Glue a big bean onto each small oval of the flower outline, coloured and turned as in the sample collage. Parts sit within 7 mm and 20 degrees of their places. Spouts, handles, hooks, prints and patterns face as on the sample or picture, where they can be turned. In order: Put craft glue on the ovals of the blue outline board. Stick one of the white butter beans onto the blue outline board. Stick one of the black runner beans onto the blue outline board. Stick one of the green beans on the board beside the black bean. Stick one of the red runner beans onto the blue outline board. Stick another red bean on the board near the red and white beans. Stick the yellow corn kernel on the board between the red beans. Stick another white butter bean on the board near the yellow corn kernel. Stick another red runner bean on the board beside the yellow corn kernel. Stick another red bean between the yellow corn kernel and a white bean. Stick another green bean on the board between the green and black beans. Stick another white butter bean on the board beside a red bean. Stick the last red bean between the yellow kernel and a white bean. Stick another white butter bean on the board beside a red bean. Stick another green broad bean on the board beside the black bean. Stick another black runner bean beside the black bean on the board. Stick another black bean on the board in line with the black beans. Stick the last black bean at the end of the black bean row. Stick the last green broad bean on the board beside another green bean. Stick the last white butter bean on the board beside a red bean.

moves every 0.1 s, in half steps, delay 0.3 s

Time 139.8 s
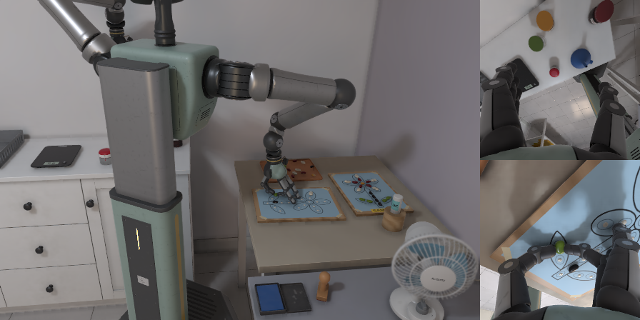C526 R536708590510599494584489448010t500485629i523585642m500513631r477586642e579594560 L369605676499600500591501458126t500576645i523426647m500426647r477426647e329519612

Rt500498500m500503500
Rt500498500
Rt500501500m500500501
R499490498m500499500
R500482500
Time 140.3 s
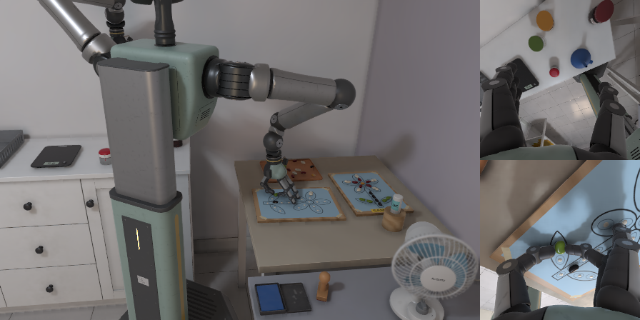C526 R536709590510599494584489448014t500484628i523585642m500515631r477588641e579594560 L369605676499600500591501458126t500576645i523426647m500426647r477426647e329519612

R502474512501496502500t500500501i500508495r500507496
R505470525501492502500i500511493r500510492
R510476546501488502500i500513490
R512486568500484503500i500510492r500508494
R514494587500478503500i500507494
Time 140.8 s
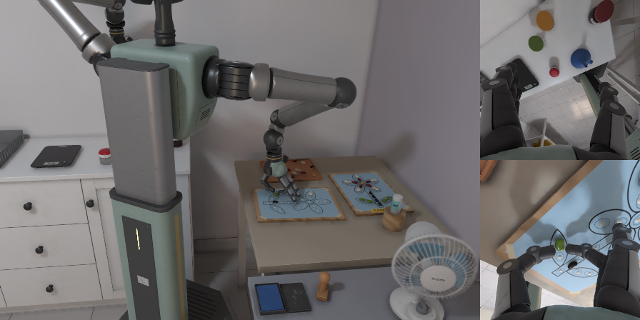C526 R536705591509599495585490449013t500484628i523587641m500515631r477589640e580592559 L369605676499600500591501458126t500576645i523426647m500426647r477426647e329519612

R516500595501474502500i500507494
R519502599503474503500i500504496r500506495e480492558
R517504600501474504500
R517504600501474504500
R515506594503476503500
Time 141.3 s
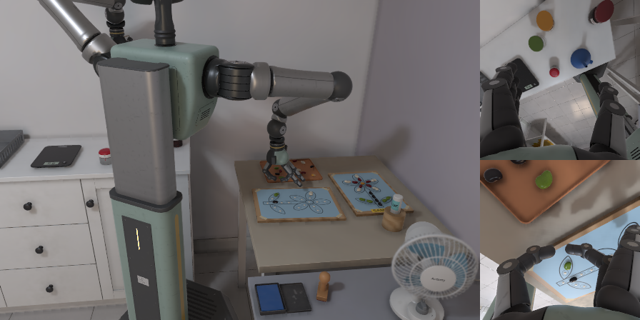C526 R540702610508600497593491464014t500484629i523600632m500515631r477598633e577590569 L369605676499600500591501458126t500576645i523426647m500426647r477426647e329519613

R514504584503478503500
R513504567501482502500
R510502546501488502500
R505502525501494502500
R503500510
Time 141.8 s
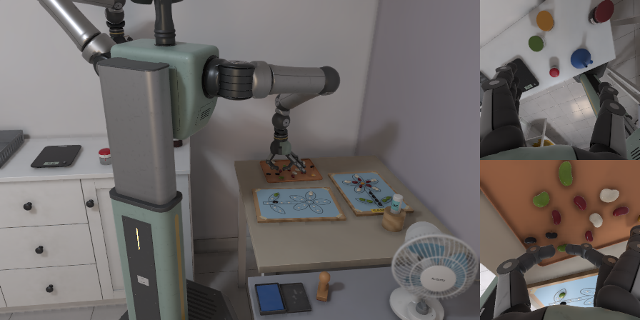C526 R545704637505600499599495487014t500484629i523602629m500515631r477603629e571590585 L369605676499600500591501458126t500576645i523426647m500426647r477426647e329519612

hold
hold
hold
R499508498
R497518500
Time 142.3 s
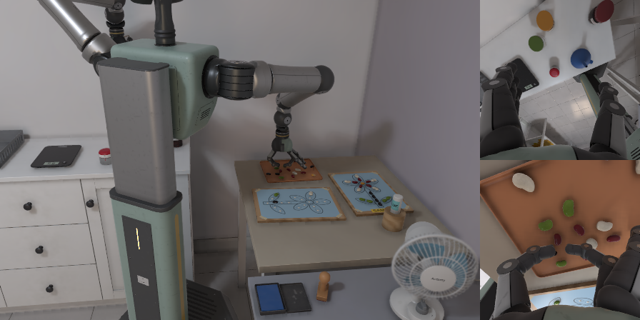C526 R547704645504600500600496493014t500484629i523602629m500515631r477603629e568590589 L369605676499600500591501458126t500576645i523426647m500426647r477426647e329519612

R497522497
R499522498
R499518498
R499512498
hold
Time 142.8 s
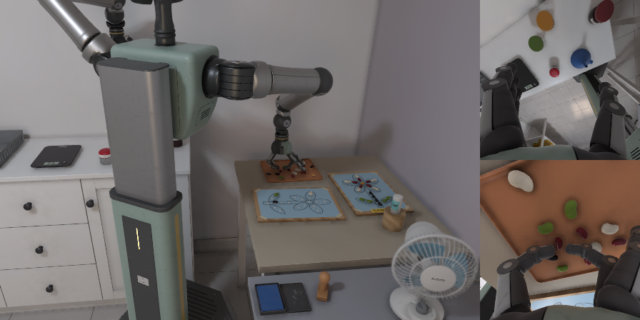C526 R547708645504600500600496493014t500484629i523602629m500515631r477603629e567592590 L369605676499600500591501458126t500576645i523426647m500426647r477426647e329519612

hold
Rt500501500m500498500
Rt500505500m500495500
Rm500495500
Rm500495500
Rt500500499i500499501m500497498r500499500
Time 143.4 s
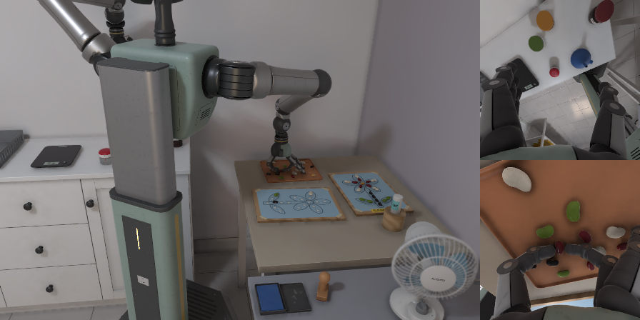C526 R547711645504600500600496493013t500484629i523602629m500515631r477603629e566594591 L369605676499600500591501458126t500576645i523426647m500426647r477426647e329519612

Rt500501498i500496504m500494496r500496503
Ri500494505r500494505
R500490497t500504498i500494505m500494497r500494504
R500480497i500494505m500495498r500497503
R504470492500502500500i500494505r500498501
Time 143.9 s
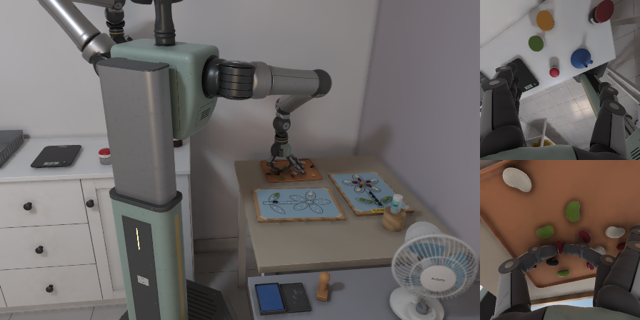C526 R547711645504600500600496493009t500485629i523601631m500512630r477598633e566594591 L369605676499600500591501458126t500576645i523426647m500426647r477426647e329519612

R505464481500504500500i500493505
R508468462500510500500i500496503r500499501
R514476442499518498500r500495503
R519488422499524498500i500498501r500495503
R522498410500530500500i500499500r500498501
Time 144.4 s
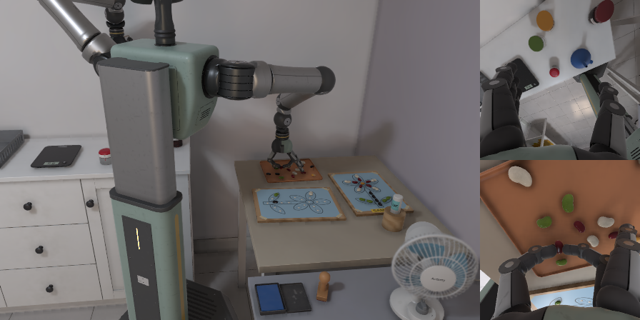C526 R547705643504600500600496491007t500486629i523593637m500511630r477591638e569591588 L369605676499600500591501458126t500576645i523426647m500426647r477426647e329519612

R524502403500532500500r500498501e534494421
R524502400499532498500i500497501r500497501
R524502400499532498500i500495503
R523504401499532498500i500494503r500497502
R524504400499532498500
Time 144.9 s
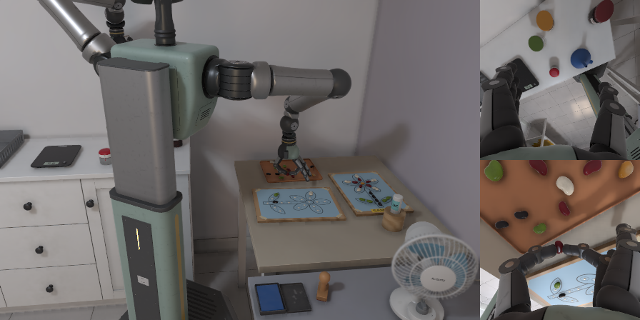C526 R552702619505600499594495465007t500486629i523589639m500511630r477587641e577588570 L369605676499600500591501458126t500576645i523426647m500426647r477426647e329519612

R523504401499530498500
R523504401499530498500
R524504406499530498500
R520502414499528498500i500499501r500501499
R516502430500522500500
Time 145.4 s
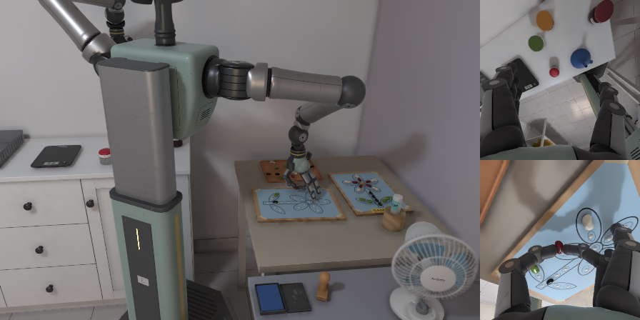C526 R558703594505600496580494441007t500486629i523583642m500511630r477584643e582588545 L369605676499600500591501458126t500576645i523426647m500426647r477426647e329519612

R510502453500514500500
R507500471499510498500r500499500
R503500487
hold
R499498498
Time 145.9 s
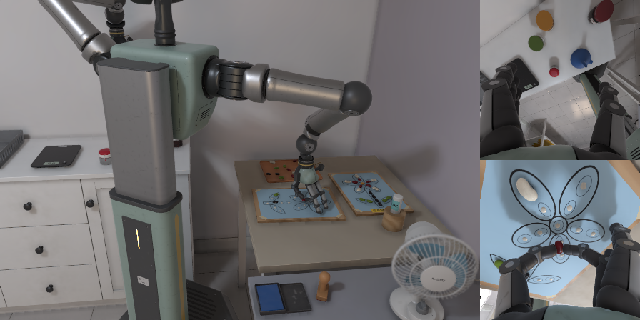C526 R562704573504600495564493424007t500486629i523582643m500511630r477584642e580587524 L369605676499600500591501458126t500576645i523426647m500426647r477426647e329519613

hold
R499500498
R497510503
R497520505
R497520503
R497512500t500503498m500497499
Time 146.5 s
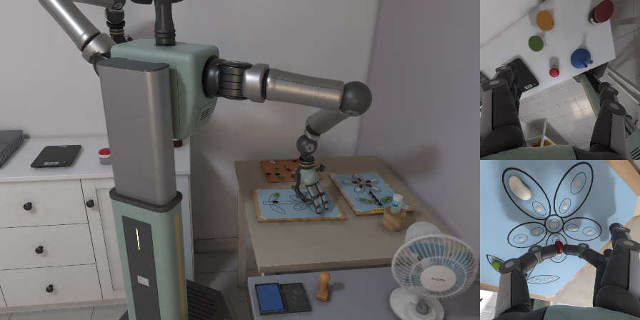C526 R562705572505600494563493423007t500486629i523582643m500511630r477582643e580586523 L369605676499600500591501458126t500576645i523426647m500426647r477426647e329519613

R499504498503500500500t500501500m500499500
Rt500499500m500501500
R500502497501500502500
Rt500498500
Rm500501500
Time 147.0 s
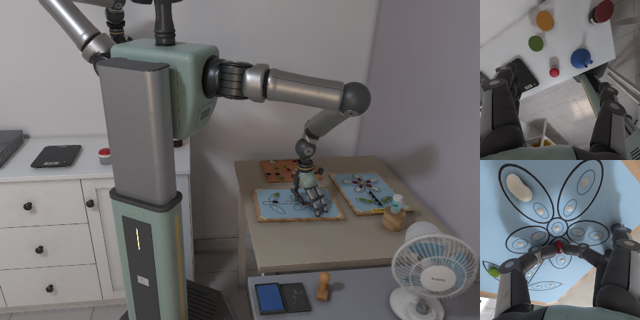C526 R562708573505600494563492423007t500486629i523583643m500511631r477584642e580588526 L369605676499600500591501458126t500576645i523426647m500426647r477426647e329519613

Rt500498500m500502500
Ri500498501r500498501
R499500498
R499492498i500497501
R500484500i500497502r500497501
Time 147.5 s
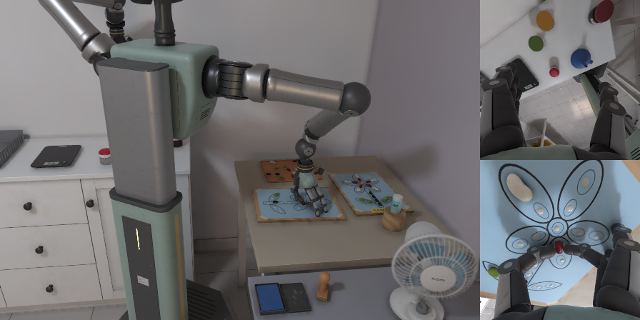C526 R562708573505600494563492423011t500484629i523584642m500513631r477584642e580588526 L369605676499600500591501458126t500576645i523426647m500426647r477426647e329519613

R502474512501504502500i500499500r500500501
R503470526501508502500i500511494r500510495
R505476550501514502500i500514492r500515491
R507484569501522502500i500515490r500515489
R510492588502528499500i500510492
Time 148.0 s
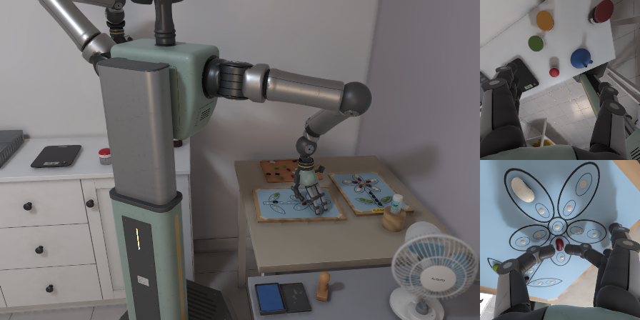C526 R562705574505600495562493422013t500484629i523581644m500514631r477582643e580587525 L369605676499600500591501458126t500576645i523426647m500426647r477426647e329519613

R511500599502530499500i500505496r500507494e504502597
R511502605501532502500i500505496r500505496
R511502605501532502500
R510504600503532500500i500504496
R510504600503532500500i500503497
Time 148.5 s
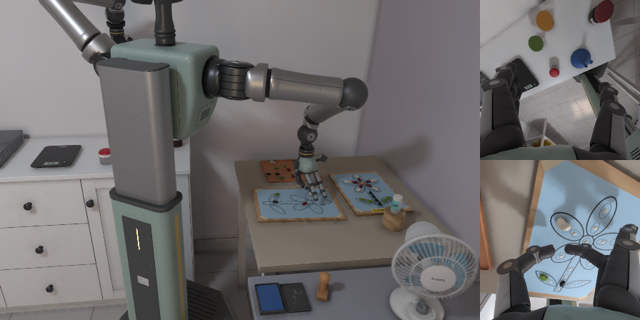C526 R565702595503600495544494411013t500483629i523596635m500514631r477599632e582588542 L369605676499600500591501458126t500576645i523426647m500426647r477426647e329519613

R511504602503530500500i500503497
R511504599503530500500
R510504588502528499500
R507502569502522499500
R505500547503514500500
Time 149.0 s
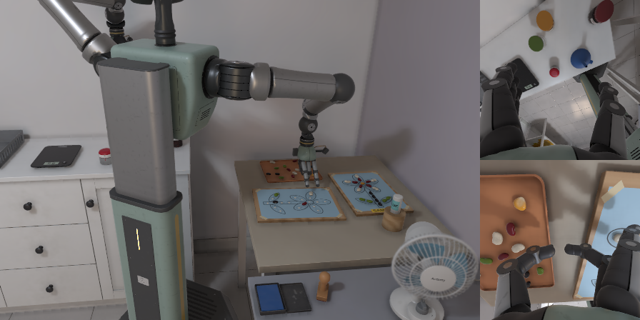C526 R569703624501600496516496401013t500483629i523599633m500514631r477603629e578591566 L369605676499600500591501458126t500576645i523426647m500426647r477426647e329519612

R503500526503508500500
R502500512502504499500
hold
R500498497500500500500
hold
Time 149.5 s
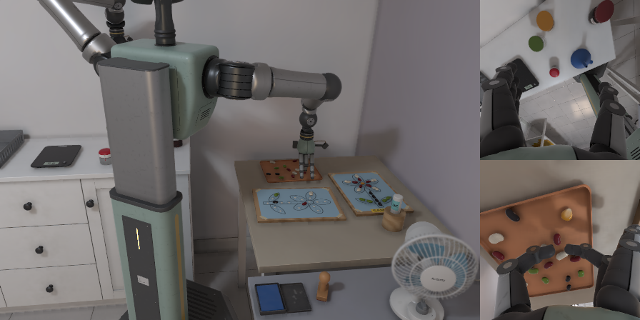C526 R572704641500600497497497400013t500483629i523599632m500514631r477603629e572594580 L369605676499600500591501458126t500576645i523426647m500426647r477426647e329519612

R500500497
R499508498
R499518498
R497522497
R500522497
R500518497
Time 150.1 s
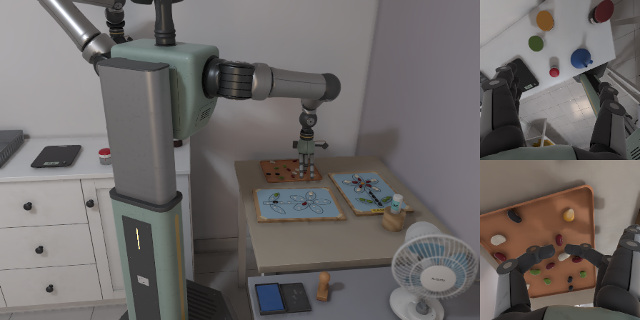C526 R572705641500600497497497400013t500483629i523599632m500514631r477603629e572595581 L369605676499600500591501458126t500576645i523426647m500426647r477426647e329519612

R499512498
hold
hold
Rt500502500m500498500
Rt500505500m500495500
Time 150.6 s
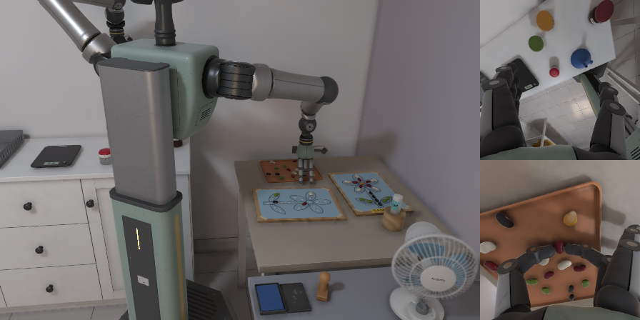C526 R572711641500600497497497400013t500483629i523599632m500514631r477603629e571598582 L369605676499600500591501458126t500576645i523426647m500426647r477426647e329519612

hold
Rt500499500m500499500
Rt500501498i500502498m500497497r500498502
R500500497t500502498i500499501m500495496r500494505
R500498497i500496503m500495497
R500490497i500495504r500494505
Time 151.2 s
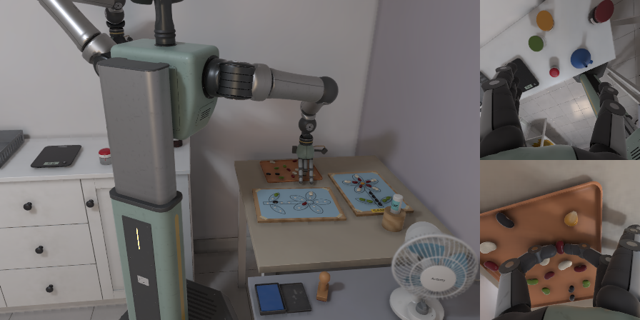C526 R572711641500600497497497400010t500485629i523599632m500513631r477603629e571598582 L369605676499600500591501458126t500576645i523426647m500426647r477426647e329519612

R500480497t500503499i500495504r500494505
R501470492i500495504r500494505
R500464482i500497502r500494504
R504468461r500497502e520474468
R506476441498498501500
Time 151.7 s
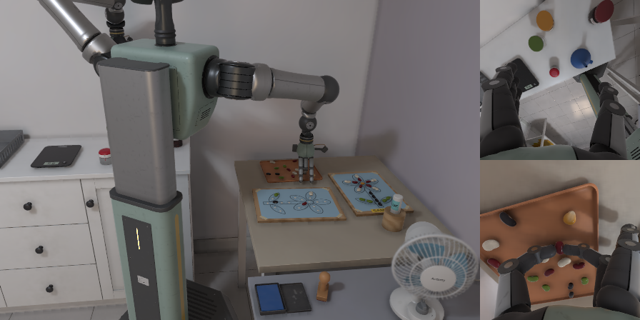C526 R572708641500600497497497400008t500485629i523594637m500512630r477595636e571597581 L369605676499600500591501458126t500576645i523426647m500426647r477426647e329519612

R507488420497496500500m500496499r500497502
R508496406497496500500
R509502400500496500500
R507504398500496500500t500504498
R507504398497494500500m500496498
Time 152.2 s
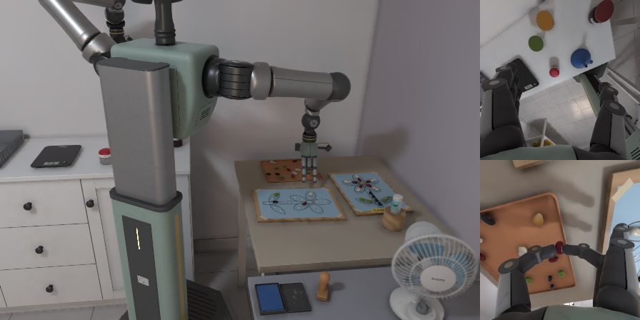C526 R573702626501600496499496400008t500486629i523588641m500511630r477590639e577591569 L369605676499600500591501458126t500576645i523426647m500426647r477426647e329519612

R509502400
R509504400498496501500
R507506401497496500500
R506504412497496500500
R504502429498496501500
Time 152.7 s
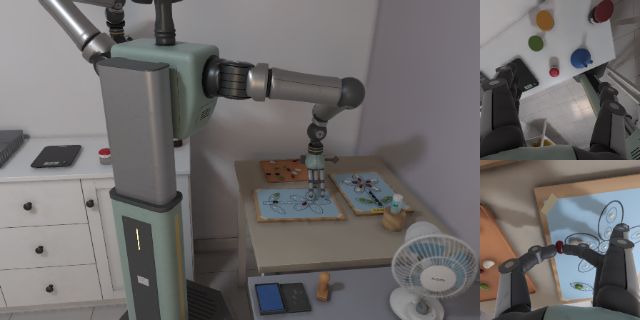C526 R574703598501600495502495400007t500486629i523588641m500511630r477588641e582589545 L369605676499600500591501458126t500576645i523426647m500426647r477426647e329519613

R504502451
R502500470
R500500487
hold
R499498498
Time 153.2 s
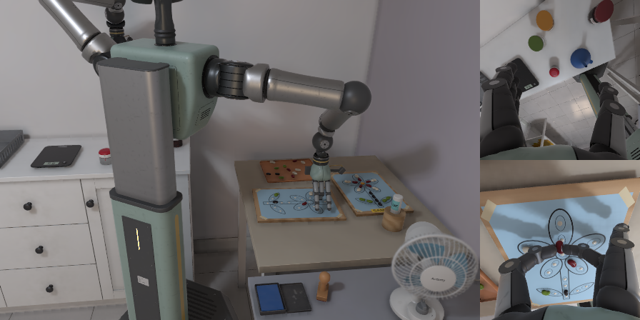C526 R575704579500600493505493400007t500486629i523588641m500511630r477588641e581587527 L369605676499600500591501458126t500576645i523426647m500426647r477426647e329519613

hold
R499500498
R500510500
R502520499
R500518500
R499512498t500503499i500502498m500497499
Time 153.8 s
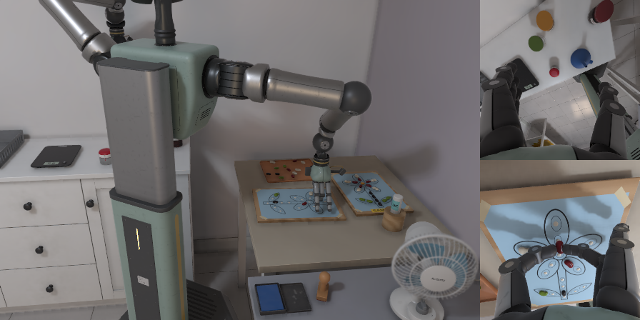C526 R575705578500600493505493400007t500486629i523588641m500511630r477588641e580587526 L369605676499600500591501458126t500576645i523426647m500426647r477426647e329519613

Rt500501500i500501499m500499500
Rt500499500i500501500m500501500
R499502498
Rt500498500m500501500
Rm500501500
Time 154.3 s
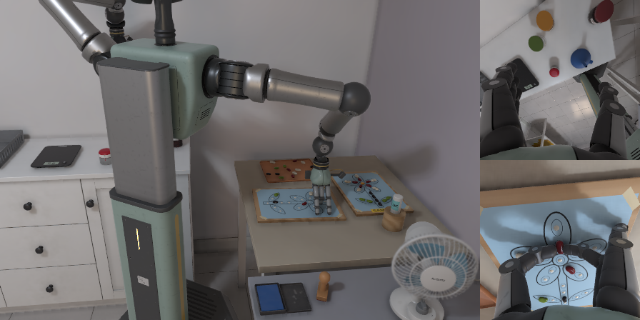C526 R576708578500600493505493400007t500486629i523587641m500511630r477588641e581588528 L369605676499600500591501458126t500576645i523426647m500426647r477426647e329519613

Rt500497500m500502500
R499500498502500499500i500503498
R499498498
R500492497t500498500i500498501m500502500
R500482500
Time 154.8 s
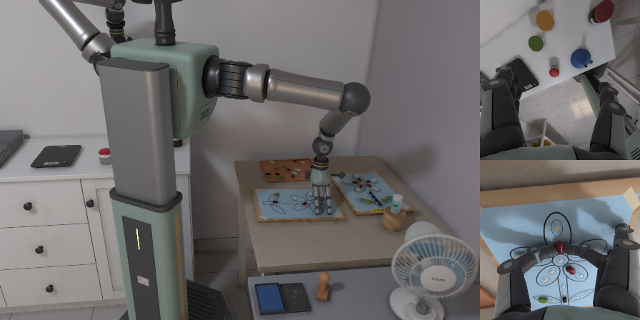C526 R576709578500600493505493400012t500484629i523589640m500513630r477588640e581589528 L369605676499600500591501458126t500576645i523426647m500426647r477426647e329519613

R500474513500502500500i500501499r500503498
R502470527500508500500i500508494m500501500r500509494
R503474552502514499500i500512492r500509493e506494539
R504484571502520499500i500510492r500509493
R507494590503524500500i500507494r500508494
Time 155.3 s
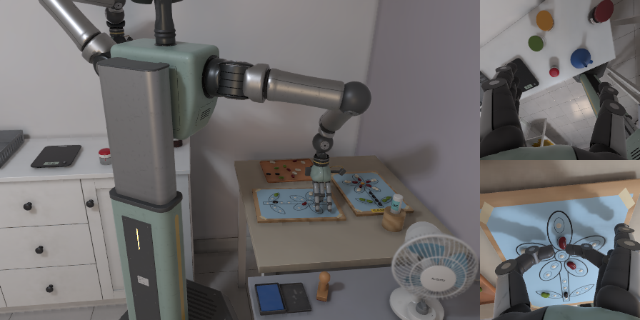C526 R576705580500600493504493400016t500482628i523589640m500516630r477589640e581588527 L369605676499600500591501458126t500576645i523426647m500426647r477426647e329519613

R507500600501528502500i500505496r500506495
R508502607503530500500
R507504603502528499500r500502498
R507506600502528499500e483514599
R505506601503528500500
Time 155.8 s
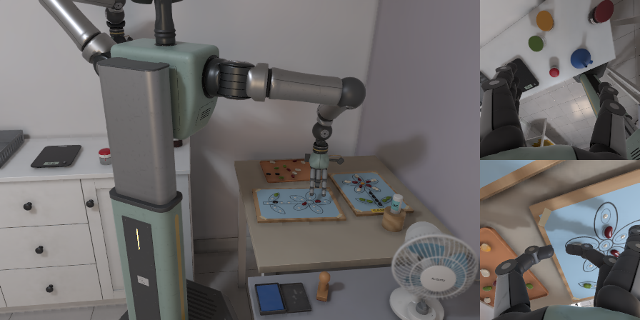C526 R578702604499600495482495402016t500482628i523602630m500516630r477601631e582589544 L369605676499600500591501458126t500576645i523426647m500426647r477426647e329519613

R507504590503524500500
R505504573502520499500r500503497
R504502549502514499500
R502502527502508499500
R500500510502504499500
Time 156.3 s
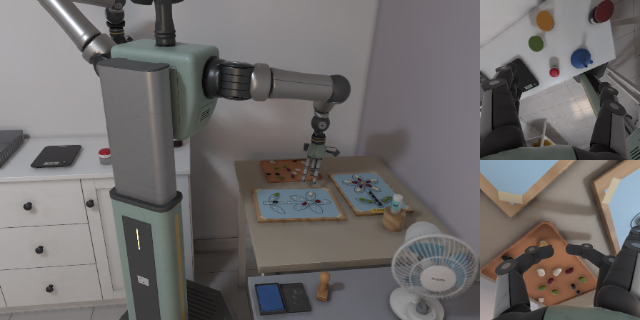C526 R581704630498600496458496409016t500482628i523603629m500516630r477600631e577593569 L369605676499600500591501458126t500576645i523426647m500426647r477426647e329519612

hold
hold
hold
R500508500
R500518500
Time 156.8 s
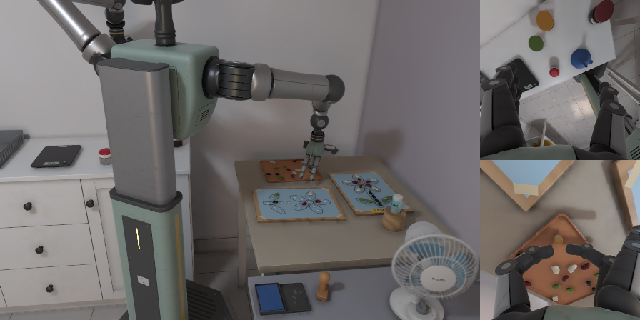C526 R582704636498600497453497412016t500482628i523603629m500516630r477600631e574595576 L369605676499600500591501458126t500576645i523426647m500426647r477426647e329519612

R500522497
R500522497
R499518498
R500512500
hold
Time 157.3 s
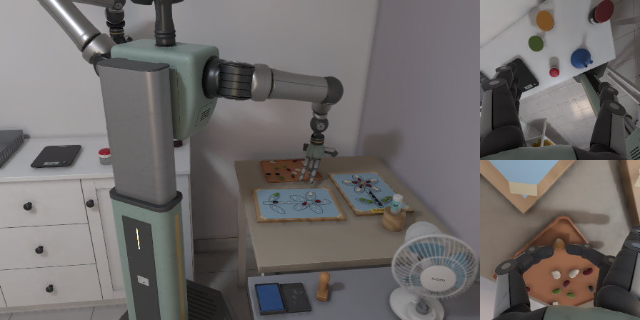C526 R582708636499600497453497412016t500482628i523603629m500516630r477600631e573597577 L369605676499600500591501458126t500576645i523426647m500426647r477426647e329519612

hold
Rt500501501m500498500r500502498
Rt500505500m500495500
hold
Rt500504500m500495500
Rt500500499m500498498
Rt500501498i500497503m500495496r500499500
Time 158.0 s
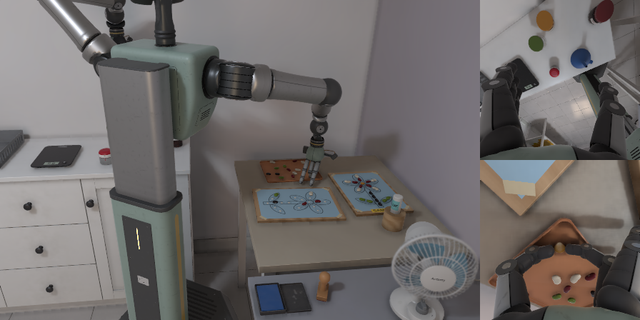C526 R582711637499600497453497412014t500483629i523603629m500515630r477600632e573598578 L369605676499600500591501458126t500576645i523426647m500426647r477426647e329519612

Ri500493505r500497503
R499490498t500503499i500493506m500495498r500495504
R499480496i500494505r500496503
R498470491500498500500i500494505
R496464483500494500500t500504498r500497502
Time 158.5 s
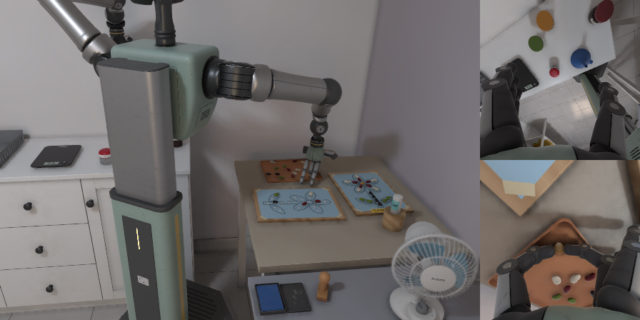C526 R582711637499600497453497412011t500484628i523598633m500513629r477596635e573598578 L369605676499600500591501458126t500576645i523426647m500426647r477426647e329519612

R494466464500490500500i500497502r500497502
R488474445498486501500r500497502
R485486427498482501500r500497502
R482496414497478500500
R481502407496476501500e516486438
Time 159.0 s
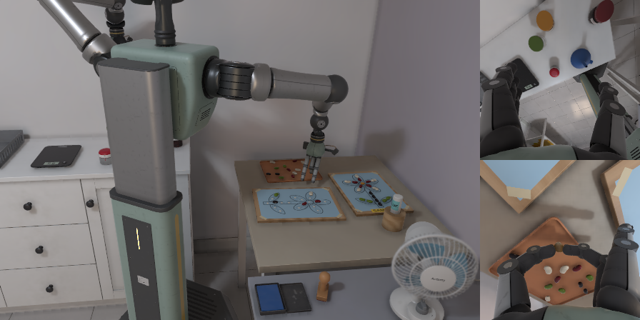C526 R581703631499600497458496409010t500484629i523591639m500512629r477591638e576594572 L369605676499600500591501458126t500576645i523426647m500426647r477426647e329519612

R480504406496474501500
R480504406496474501500
R478504407497476503500
R480504406497476503500i500503498m500497500r500498501
R481504407497476500500
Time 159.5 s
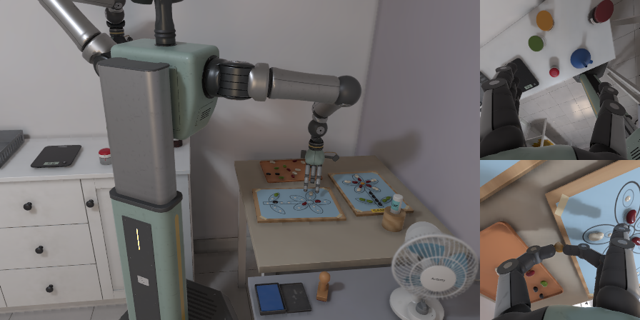C526 R575703607499600493479493402010t500484629i523588640m500512630r477589640e581590553 L369605676499600500591501458126t500576645i523426647m500426647r477426647e329519612

R483504419497478500500
R485504435497482500500t500504498m500496499r500498501
R490502456497488500500
R491500474
R496500488498498501500m500495498r500498501
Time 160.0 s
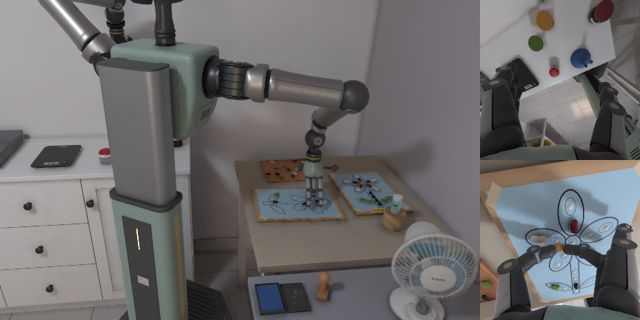C526 R569704583500600491501491400010t500484629i523590639m500512631r477587641e581588534 L369605676499600500591501458126t500576645i523426647m500426647r477426647e329519613

R499500496
hold
Rr500498501
R499500498502500499500
R499510498
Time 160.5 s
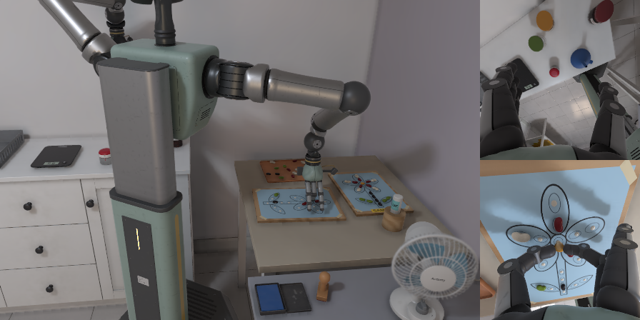C526 R568705578500599489506489401010t500484629i523591639m500512631r477584642e581588529 L369605676499600500591501458126t500576645i523426647m500426647r477426647e329519613

R497518497
R499518498
R500512500t500503498m500496498
R499506498t500501499m500499499
Rt500499500i500501500m500500501
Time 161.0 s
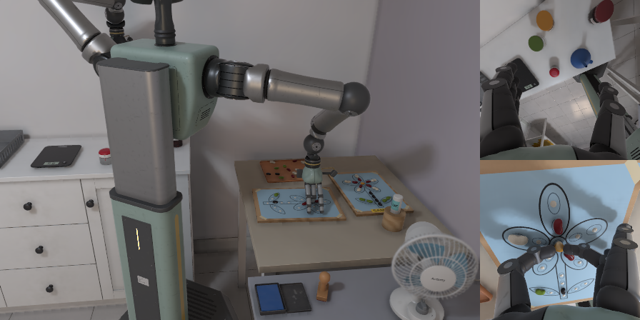C526 R568707578501599490506490401010t500484629i523591639m500512631r477583643e581589530 L369605676499600500591501458126t500576645i523426647m500426647r477426647e329519613

Rm500501500
Rt500498500
Rt500498501i500501500m500501500
Rt500496501m500502500
Ri500499501
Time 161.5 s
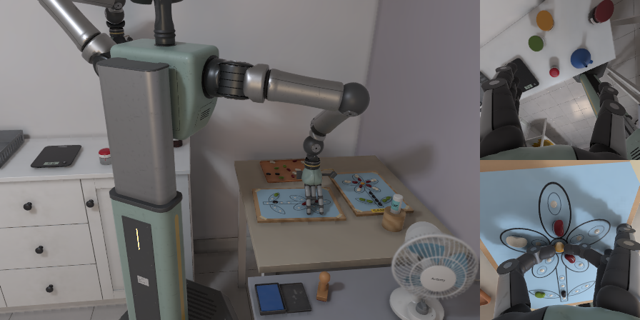C526 R568709578501599490506490401012t500484628i523590639m500514631r477583643e581589530 L369605676499600500591501458126t500576645i523426647m500426647r477426647e329519613

hold
hold
R499498498
R499492498t500498501
R500482500t500499500
R500472513502502499500t500501500i500503498m500501500r500504498
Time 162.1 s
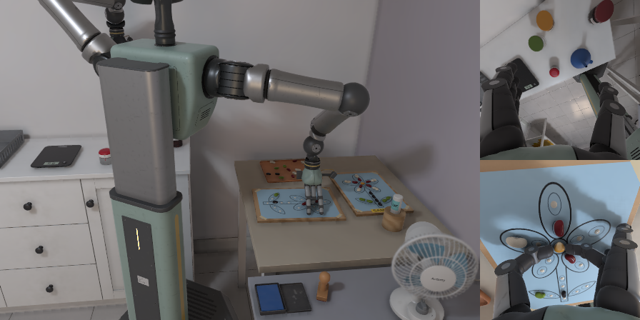C526 R568709578501599490506490401017t500481629i523590639m500516631r477584643e581590531 L369605676499600500591501458126t500576645i523426647m500426647r477426647e329519613

R497470528500504500500i500506495r500512493
R495476551500508500500r500513491e505494545
R495484573502512499500t500501500r500511492e505498566
R497492591503512500500i500510492r500508493e502502581
R495500602501514502500i500511491r500509492e496510593
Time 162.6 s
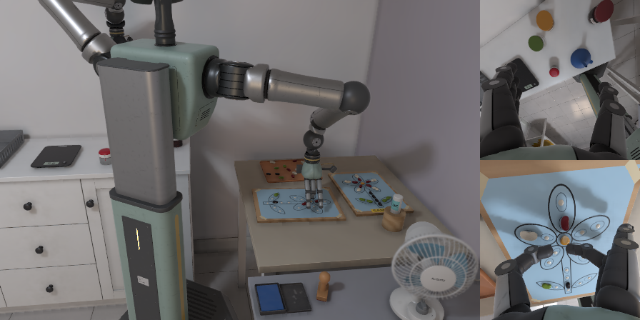C526 R568703582501600490503490401018t500481629i523592638m500516631r477591639e581588531 L369605676499600500591501458126t500576645i523426647m500426647r477426647e329519613

R494502606500516500500
R492502604502516499500i500504496
R492504604503516500500i500503497r500504496
R494504606503516500500i500503497r500504496
R494504606503516500500
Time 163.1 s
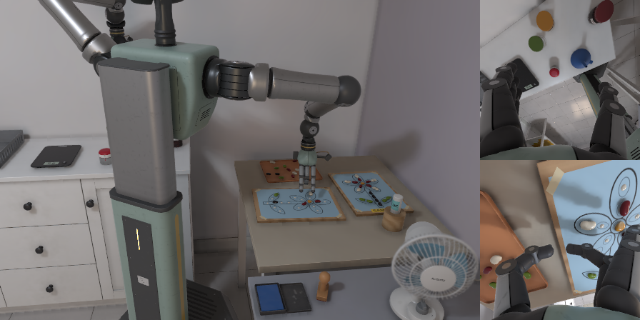C526 R567702609499600491490491401017t500481629i523600631m500517631r477598633e581590554 L369605676499600500591501458126t500576645i523426647m500426647r477426647e329519613

R494504600503516500500r500504496
R494504588502514499500
R496504571502510499500i500504496
R496502549502506499500
R500500528502504499500r500504496
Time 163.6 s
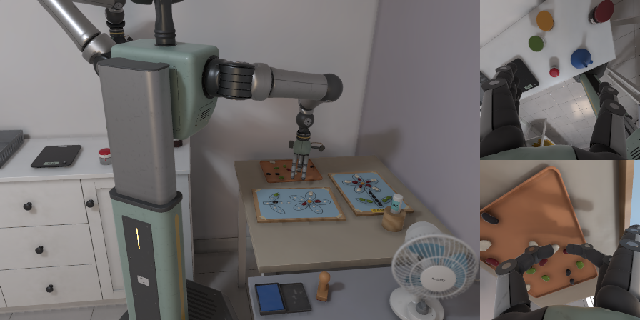C526 R567704638498600493475492404017t500481629i523600632m500517631r477598633e573594578 L369605676499600500591501458126t500576645i523426647m500426647r477426647e329519612

R500498513
hold
hold
Rr500504496
R500500497
